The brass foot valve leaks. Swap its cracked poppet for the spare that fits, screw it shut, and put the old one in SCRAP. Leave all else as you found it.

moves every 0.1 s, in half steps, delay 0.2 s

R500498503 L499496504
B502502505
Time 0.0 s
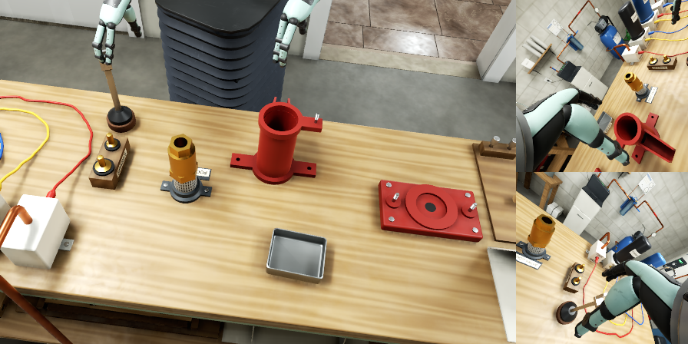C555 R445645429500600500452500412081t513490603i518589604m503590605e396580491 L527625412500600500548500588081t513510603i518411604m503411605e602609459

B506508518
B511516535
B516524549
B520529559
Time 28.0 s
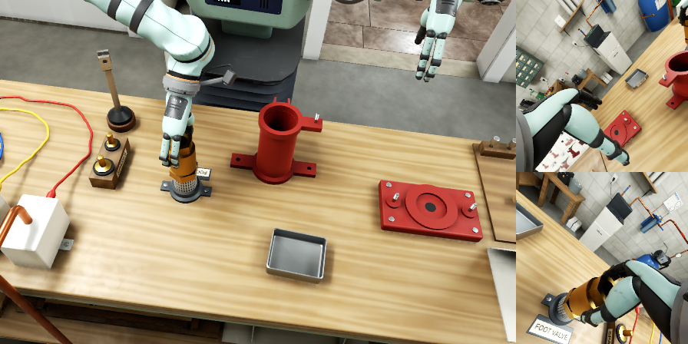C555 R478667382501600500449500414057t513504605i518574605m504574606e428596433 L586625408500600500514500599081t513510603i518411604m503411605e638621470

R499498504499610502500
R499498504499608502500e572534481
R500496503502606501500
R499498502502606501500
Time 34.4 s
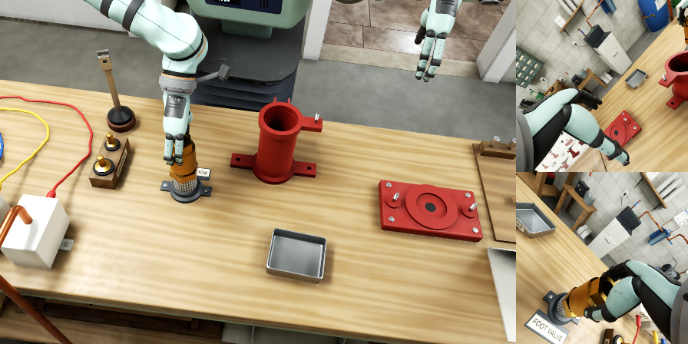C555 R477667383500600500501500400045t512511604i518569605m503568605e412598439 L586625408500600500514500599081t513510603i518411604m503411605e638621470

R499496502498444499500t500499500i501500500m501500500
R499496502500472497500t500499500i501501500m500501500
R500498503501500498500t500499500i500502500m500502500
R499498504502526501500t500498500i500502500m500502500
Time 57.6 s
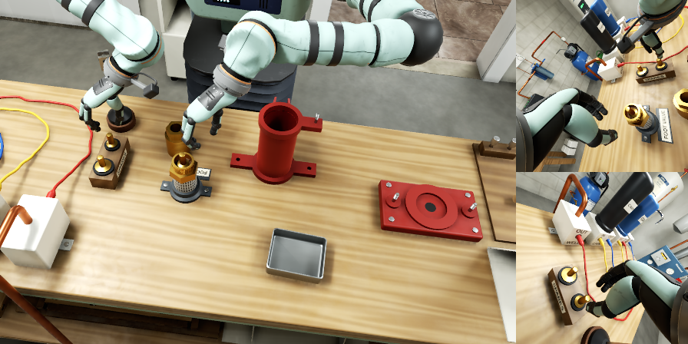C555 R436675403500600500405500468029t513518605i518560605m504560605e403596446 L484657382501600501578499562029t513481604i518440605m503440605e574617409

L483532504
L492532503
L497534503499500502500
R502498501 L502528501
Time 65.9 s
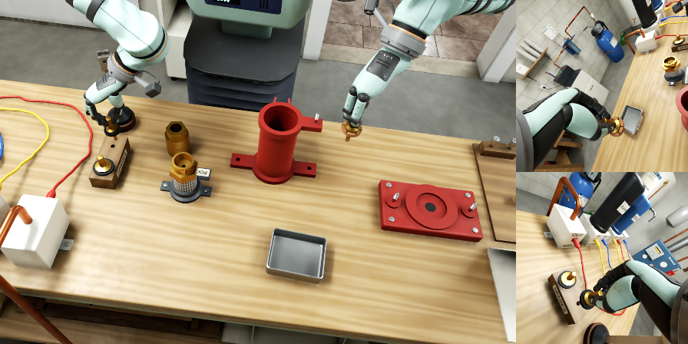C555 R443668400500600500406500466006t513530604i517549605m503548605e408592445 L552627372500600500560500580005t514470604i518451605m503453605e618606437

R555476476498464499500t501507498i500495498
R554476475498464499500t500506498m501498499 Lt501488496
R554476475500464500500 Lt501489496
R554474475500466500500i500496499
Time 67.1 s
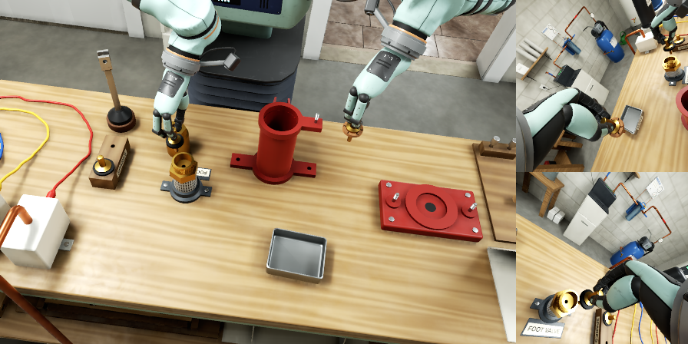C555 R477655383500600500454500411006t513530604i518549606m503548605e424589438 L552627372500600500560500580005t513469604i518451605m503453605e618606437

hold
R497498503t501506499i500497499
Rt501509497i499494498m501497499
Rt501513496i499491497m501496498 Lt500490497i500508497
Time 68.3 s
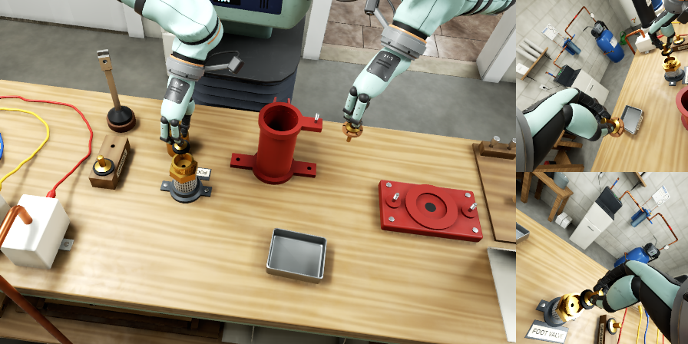C555 R478658383500600499457500410005t513531604i518548605m503548605e424590437 L552627372500600500560500580005t513470604i518452605m503453605e618606437

R499518502
R499524502t500504499i500497499
R499522502
R499520502t500503499i500498499
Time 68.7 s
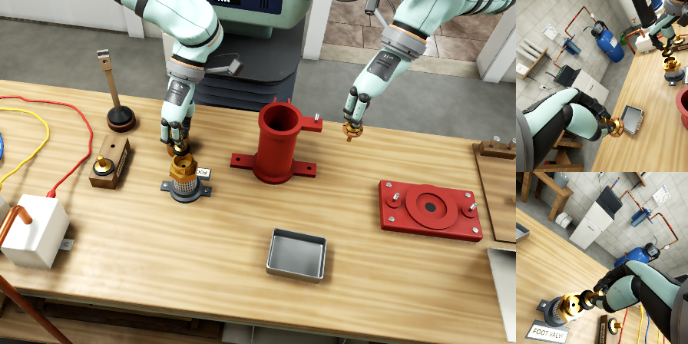C555 R478661382500600500457500410006t513530604i518548606m503548605e424592436 L552627372500600500560500580005t513470604i518451605m503453605e618606437

R499518504m500499499 Lt500493498i499505498m501503499
R499516504t500503499e498522490 Lt500495499i499504499
R500518503t500505499e499522489 Le495498496
R500520503t501508498i499495498m501497499 Lt500494498m500502499
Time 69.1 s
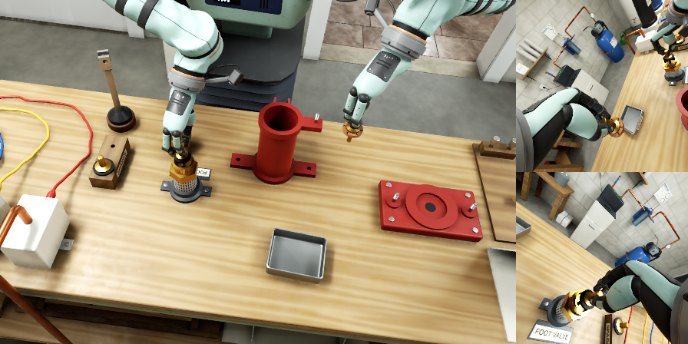C555 R478665382500600499457499410007t513529604i518549605m503548605e424595434 L552627372500600500560500580006t513470604i518451605m504453605e618606437

R500518503t501509497i499494498 Lt500494498i500503499
R499520504 Lt500495498
R497516503t501508498m500497499 Lt500496499
R497508503t500507498
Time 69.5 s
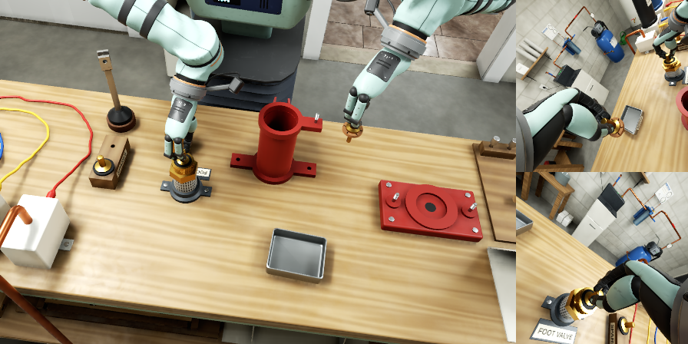C555 R478670383500600500457500410006t513530604i517548605m504549605e425598433 L552627372500600500560500580006t513471604i518451605m504452605e619605437

R497502503i500495499 Lt500494499
Rt500507498i500496499 Lt500494498
Rt500506498m500498499
Rt500504499i500497499 Lt500495498
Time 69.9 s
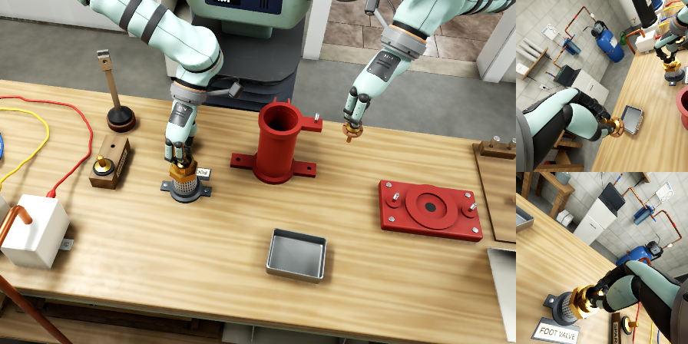C555 R478672383500600499457499410006t513530604i518548606m503548605e425599433 L552627372500600500560500580006t513471604i518451605m504452605e619605437

Rt500502499i500499499m500499499
Rt500501500i499500500m501500500 Lt500494499
Rt500499500i500501500m500501500 Lt500493498i499504498m500503499
Rt500499500i500502500m500502500 Li499505498
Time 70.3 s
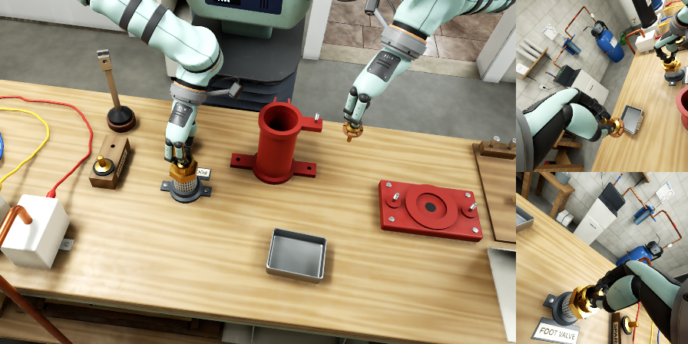C555 R478672383500600499457499410007t513530604i518549605m503549605e425599433 L552627372500600500560500580006t513471604i518451605m504452605e618605437

Rt500498500i500502500m500503500
Rt500497500i500503500m500503500 Li500504499
Rt500493500i500507500m500507500
hold
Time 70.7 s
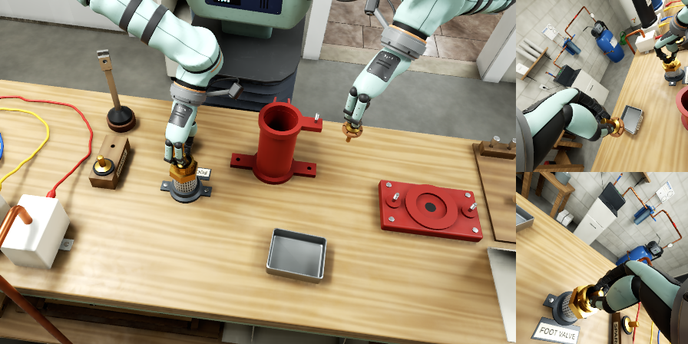C555 R478673383500600500457500410011t513528605i518551606m504551605e425599432 L552627372500600500560500580006t513470604i517451605m503452605e618605437

Lt501495498
hold
hold
Lt500493498
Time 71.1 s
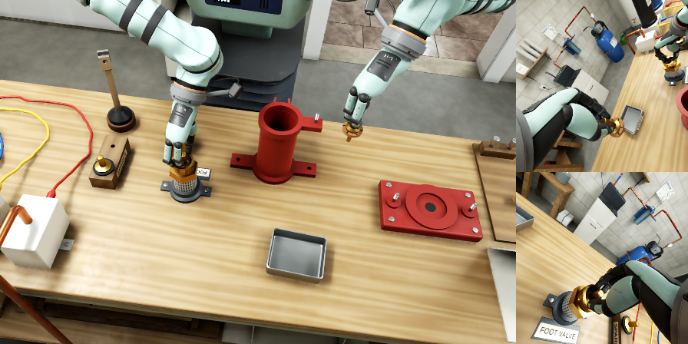C555 R478673383500600499457500410023t513522605i518558606m503557605e425599432 L552627372500600500560500580006t513471604i518451605m503453605e618605437

R499486502 Lt500492498i500505498
R499464502
R494458519500496500500t500495500i500505500m500505500
R487468545500492500500t500489500i500510500m500511500
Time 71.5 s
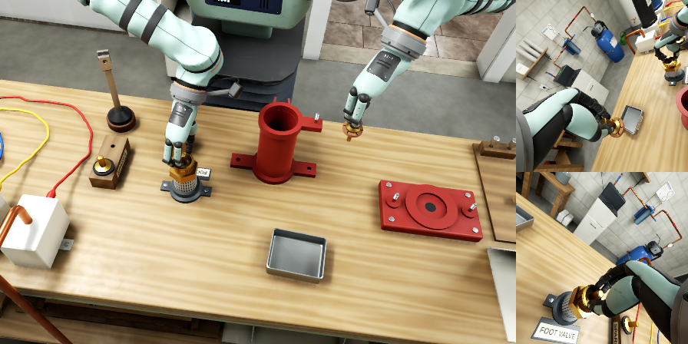C555 R478669382500600500457500410024t513521605i518558606m503558605e425597433 L552627371500600500560500580006t513470604i518452605m503453605e618605437

R479490567500488500500t500484500i500515500m500515500
R474514581500486500500t500484500i500515500m500515500
R472528587501484498500
R475532584503484500500 Lt501494498i499504499
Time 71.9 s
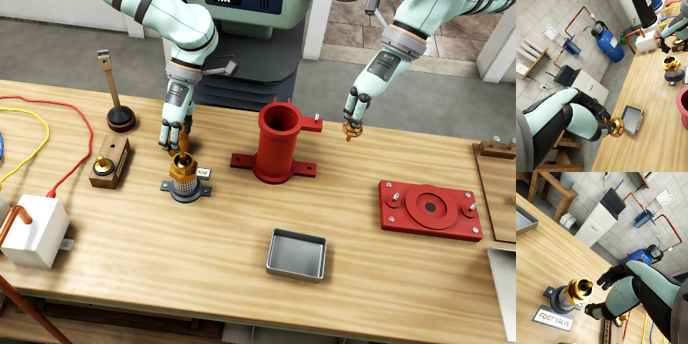C555 R475667393500600499464499407048t513509605i518570606m503570605e417593438 L552627372500600500560500580005t513470604i518452605m503453605e618605437

R481530568502488501500m500502500
R487528542502494501500
R494520522 Lt500494498
R498508509501498498500
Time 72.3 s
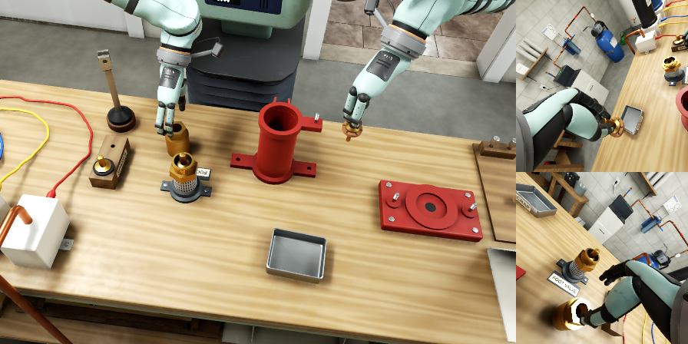C555 R471674409500600499473499404064t513501605i518577606m503577605e411595441 L552627372500600500560500580006t513470604i518451605m503453605e618605437

hold
R499496502500500500500
hold
R500508503
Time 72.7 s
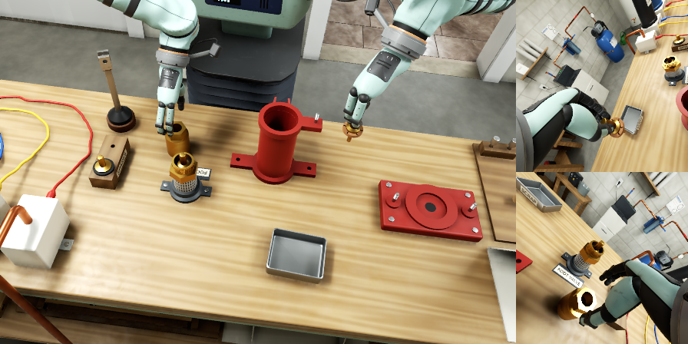C555 R470676410500600500474500403064t513501605i518577606m503578605e411596441 L552627372500600500560500580006t513471604i518451605m503453605e618605437

R499530502
R499546502
R499550502
R499544502t500504500i500496500m500496500
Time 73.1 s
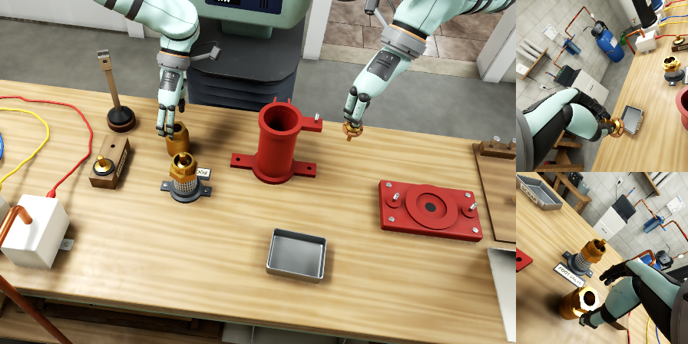C555 R470680410500600500474500403064t513501605i518577606m503578605e412600438 L552627372500600500560500580006t513471604i518451605m503453605e618605437

R499532502
R500518503t500501500i500501500m500499500
Rt500509500i500496500m500497500
Rt500501500i500499500m500499500
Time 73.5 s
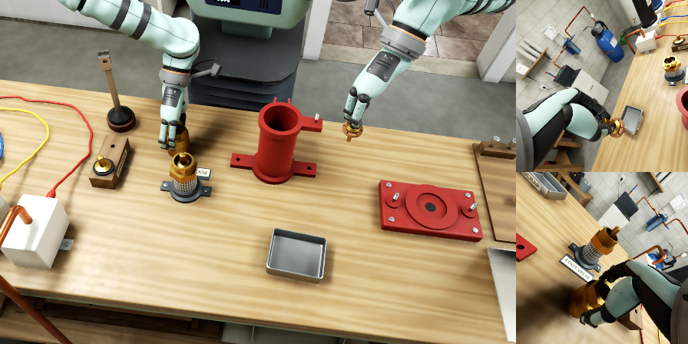C555 R470689410500600500474500403058t513504605i518574606m503574605e414605435 L552627372500600500560500580006t513471604i518451605m503453605e618605437

Rt500506500i500496500m500497500
Rt501516499i500491500m500494500
Rt502528495i499483498m500490498
Rt502531493i499481497m500490498
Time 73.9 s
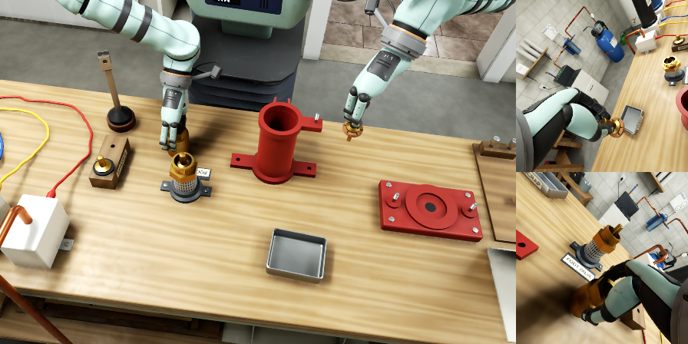C555 R471690410500600500474500403052t513508605i518572606m503572605e414605435 L552627372500600500560500580006t513471604i518451605m503453605e618605437

R499492502t502532491i499477495m500488497
R497470503t502533490i499476495m501486497
R499444502
R501420498500498500500
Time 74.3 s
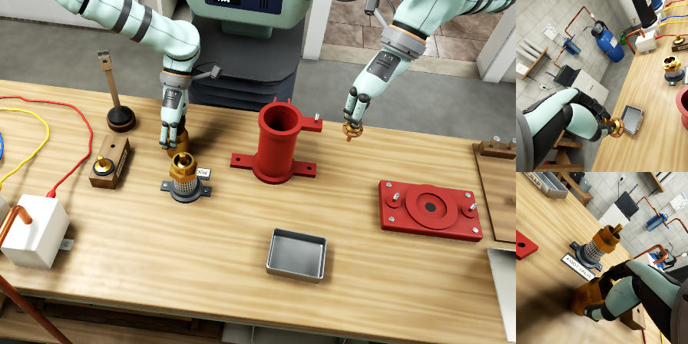C555 R470689410500600500474500403045t513512605i518569606m503569605e413603436 L552627371500600500560500580006t513471604i518451605m503453605e618605437

R502404494500492500500
R506402481500484500500
R506412468500476500500
R509430460500468500500
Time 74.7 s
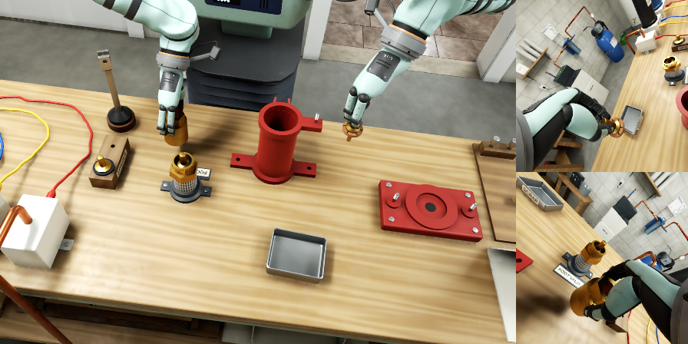C555 R471669407500600500480500402045t513512605i517569606m503569605e409593444 L552627372500600500560500580006t513471604i518451605m503453605e619605437

R511450454498464499500
R512464452498464499500
R511474451500464500500
R512478452500464500500
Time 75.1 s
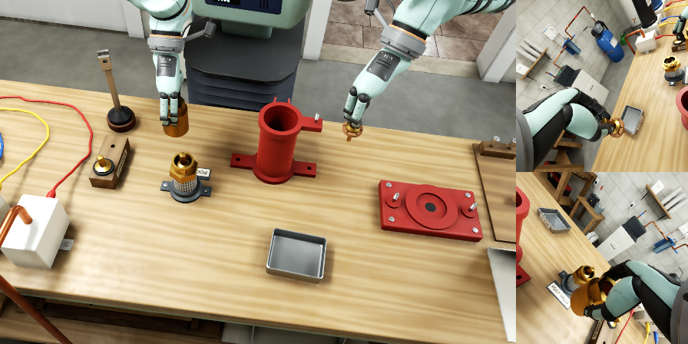C555 R473659399500600500503500400045t513512605i517569606m503569605e406591447 L552627372500600500560500580006t513471604i518451605m503453605e618605437

R511482454497464500500
R510486455497466500500
R510496461498470499500
R507512474498478499500
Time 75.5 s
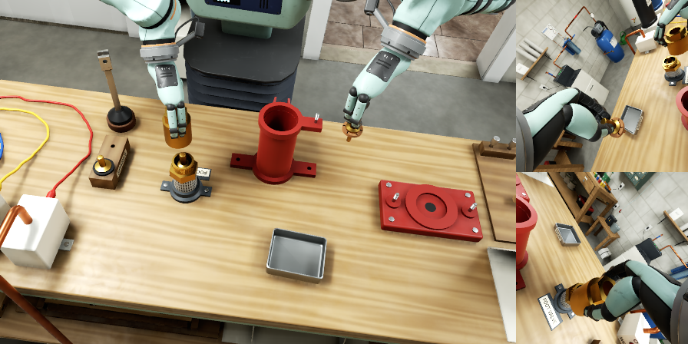C555 R476655388500600500530500405045t513512605i517569606m503569605e406594446 L552627372500600500560500580006t513471604i518451605m503453605e619605437

R502526489498488499500
R500528497
R500520503
R499508504
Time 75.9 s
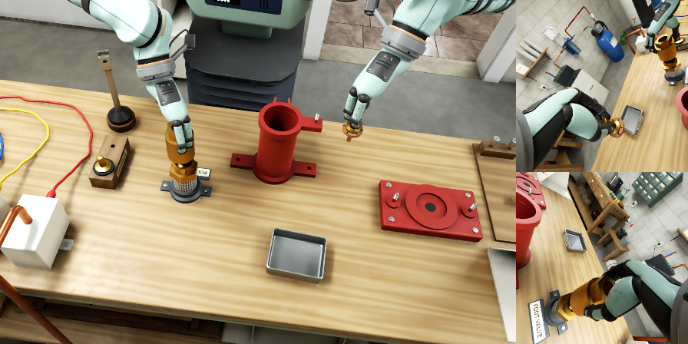C555 R478659382500600500543500410045t513512605i517569606m503569605e406598443 L552627371500600500560500580006t513471604i518451605m503453605e619605437

hold
hold
R500502506
R499510507
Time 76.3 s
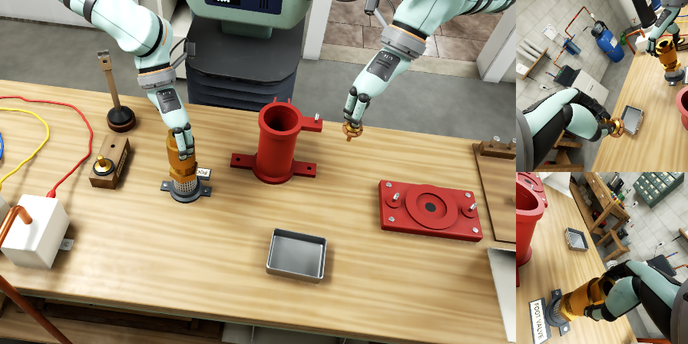C555 R478662382500600500543500410045t513512605i517569606m503569605e406599442 L552627372500600500560500580006t513471604i518451605m503453605e619605437

R499512507
R499512504
R499512504
R500510503
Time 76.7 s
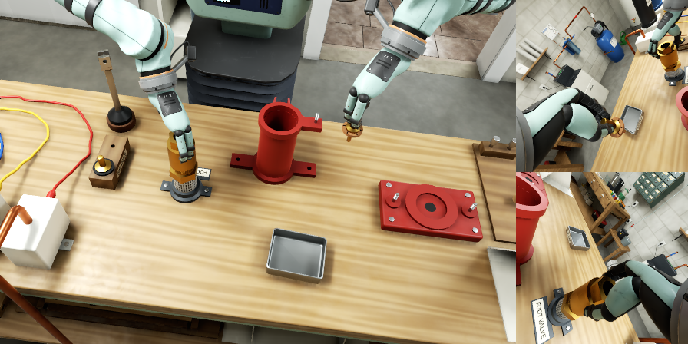C555 R478665383500600500543500410045t513512605i517569606m503569605e406601442 L552627372500600500560500580006t513471604i518451605m503453605e619605437

hold
R499498504
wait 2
R497498503500508500500
R500498503500520500500
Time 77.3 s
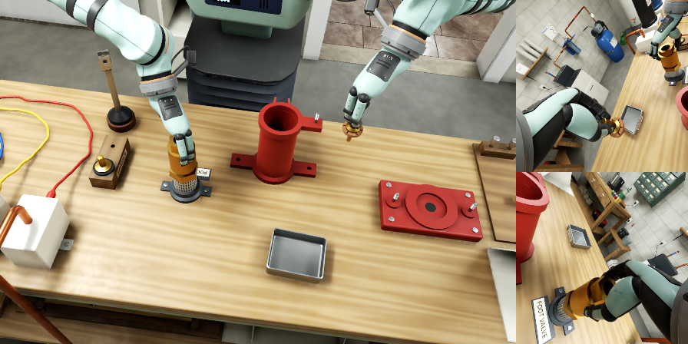C555 R478666383500600500542500409045t513512605i517569605m503569605e406601441 L552627372500600500560500580006t513471604i518451605m503453605e619605437

R500498503500536500500
R500498503500554500500
R500498503500576500500
R500498500500592500500
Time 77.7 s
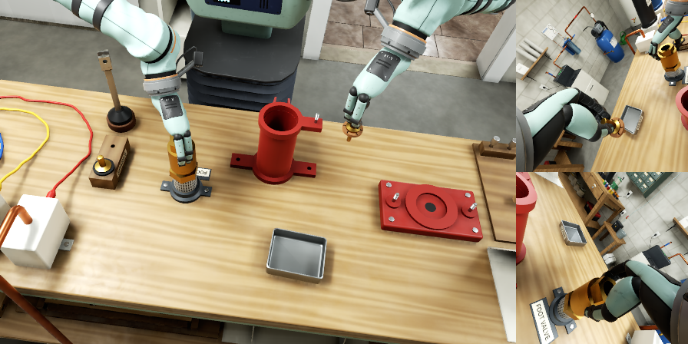C555 R478666383500600500523500403044t512512605i518569605m503569605e410599439 L552627372500600500560500580006t513471604i518451605m503453605e619605437

R500498500500600500500
R500498500499602502500
R500498500499602502500
R500498500500600500500t505534490m500487498
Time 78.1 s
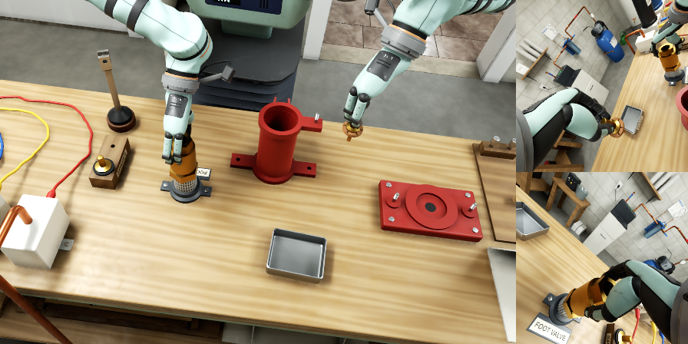C555 R478666383501600500456500410045t512512605i518569605m503569605e427595434 L552627372500600500560500580006t513471604i518451605m503453605e618605437

R499498502500600500500
R499498502500602500500
R497498500500602500500
R497500500500602500500
